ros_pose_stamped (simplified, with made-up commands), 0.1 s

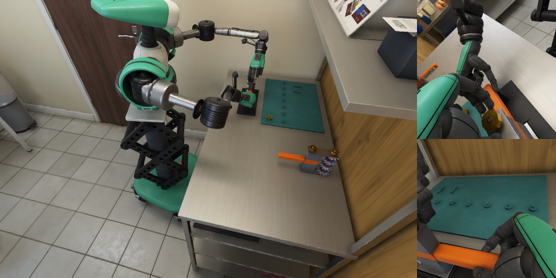R 525 66 88, 18 70 -69, 97 -25 -1, 9, tips 15 30 124, 15 63 125, 7 45 63, -10 42 56, -22 42 51. L 550 162 166, 0 0 -100, 38 92 0, 36, tips 15 -21 124, 24 -72 125, 7 -72 125, -10 -41 65, -22 -40 58. Base. Camera 261 -956 815, 2 70 -71, 100 -4 -1
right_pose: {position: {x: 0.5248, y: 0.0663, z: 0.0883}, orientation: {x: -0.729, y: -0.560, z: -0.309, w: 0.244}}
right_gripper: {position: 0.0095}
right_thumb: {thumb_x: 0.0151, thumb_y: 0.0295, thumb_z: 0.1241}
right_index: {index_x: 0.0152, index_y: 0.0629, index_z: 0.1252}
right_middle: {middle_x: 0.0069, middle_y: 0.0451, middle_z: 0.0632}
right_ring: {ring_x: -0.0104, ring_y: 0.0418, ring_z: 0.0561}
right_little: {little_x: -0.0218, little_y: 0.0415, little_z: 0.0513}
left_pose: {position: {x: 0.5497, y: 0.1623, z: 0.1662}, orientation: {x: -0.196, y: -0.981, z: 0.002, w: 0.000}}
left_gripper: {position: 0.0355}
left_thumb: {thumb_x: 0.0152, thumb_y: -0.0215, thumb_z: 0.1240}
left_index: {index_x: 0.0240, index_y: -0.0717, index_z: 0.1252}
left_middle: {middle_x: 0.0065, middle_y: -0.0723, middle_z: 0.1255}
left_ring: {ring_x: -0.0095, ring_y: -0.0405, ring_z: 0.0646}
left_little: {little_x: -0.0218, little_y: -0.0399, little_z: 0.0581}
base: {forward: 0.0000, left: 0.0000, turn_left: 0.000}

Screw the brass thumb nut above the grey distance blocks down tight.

right_pose: {position: {x: 0.5246, y: 0.0665, z: 0.0884}, orientation: {x: -0.729, y: -0.560, z: -0.309, w: 0.244}}
right_gripper: {position: 0.0000}
right_thumb: {thumb_x: 0.0163, thumb_y: 0.0466, thumb_z: 0.1192}
right_index: {index_x: 0.0183, index_y: 0.0466, index_z: 0.1201}
right_middle: {middle_x: 0.0068, middle_y: 0.0451, middle_z: 0.0632}
right_ring: {ring_x: -0.0106, ring_y: 0.0421, ring_z: 0.0558}
right_little: {little_x: -0.0213, little_y: 0.0415, little_z: 0.0513}
left_pose: {position: {x: 0.5490, y: 0.1627, z: 0.1668}, orientation: {x: 0.039, y: -0.999, z: 0.007, w: 0.001}}
left_gripper: {position: 0.0357}
left_thumb: {thumb_x: 0.0151, thumb_y: -0.0217, thumb_z: 0.1240}
left_index: {index_x: 0.0240, index_y: -0.0718, index_z: 0.1252}
left_middle: {middle_x: 0.0065, middle_y: -0.0722, middle_z: 0.1255}
left_ring: {ring_x: -0.0095, ring_y: -0.0406, ring_z: 0.0660}
left_little: {little_x: -0.0216, little_y: -0.0399, little_z: 0.0583}
